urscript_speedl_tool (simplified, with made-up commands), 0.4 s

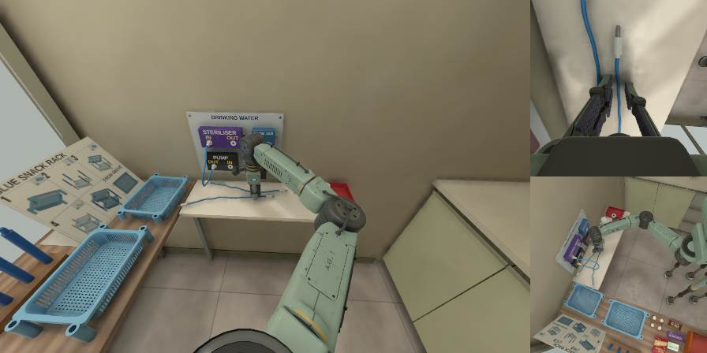R -42 542 571, 0 100 4, 0 4 -100, 20. Base. Head -16 38. Camera 564, 0 61 79, 100 0 0

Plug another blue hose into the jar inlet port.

speedl(in_tool([0.053, -0.003, 0.000, 0.00, 0.00, 0.04]), a=5)
rq_move(212)
set_base([0.000, 0.000, 0.000])
set_head([0.00, 0.00])
